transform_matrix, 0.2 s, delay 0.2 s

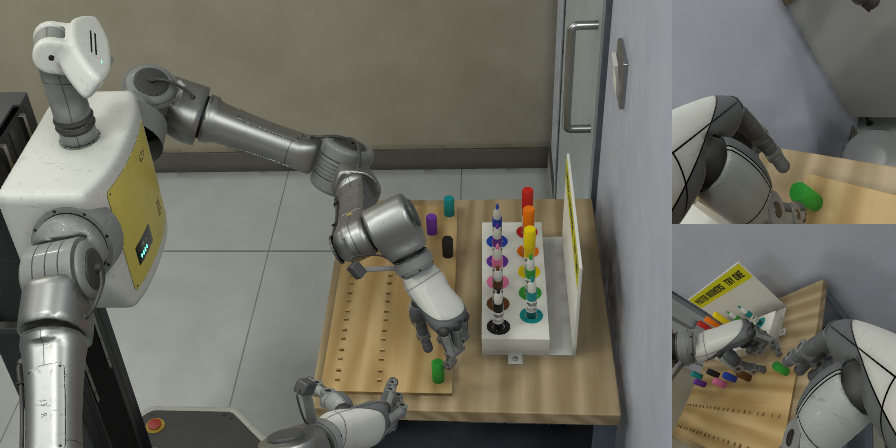R 521 -346 177, -27 91 -32, 93 16 -34, 104, tips 9 -10 133, 25 112 135, 6 113 135, -11 113 131. L 637 -184 70, 0 0 -100, -70 72 0, 19, tips 14 -26 134, 16 -75 136, 7 -47 80, -10 -43 71. Base. Camera 708 -1314 1269, -14 77 -63, 99 10 -10
right matrix: 0.260 0.926 -0.274 0.521 0.389 0.159 0.907 -0.346 0.884 -0.342 -0.319 0.177; gripper: 0.104; thumb: 0.009 -0.010 0.133; index: 0.025 0.112 0.135; middle: 0.006 0.113 0.135; ring: -0.011 0.113 0.131
left matrix: -0.715 -0.699 0.003 0.637 -0.699 0.715 0.000 -0.184 -0.002 -0.002 -1.000 0.070; gripper: 0.019; thumb: 0.014 -0.026 0.134; index: 0.016 -0.075 0.136; middle: 0.007 -0.047 0.080; ring: -0.010 -0.043 0.071
base: 0.000 0.000 0.000

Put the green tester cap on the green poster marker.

right middle: 0.007 0.113 0.135
left matrix: -0.713 -0.701 0.000 0.637 -0.701 0.713 0.002 -0.182 -0.001 0.001 -1.000 0.059; gripper: 0.011; thumb: 0.015 -0.032 0.134; index: 0.016 -0.069 0.136; middle: 0.007 -0.047 0.079
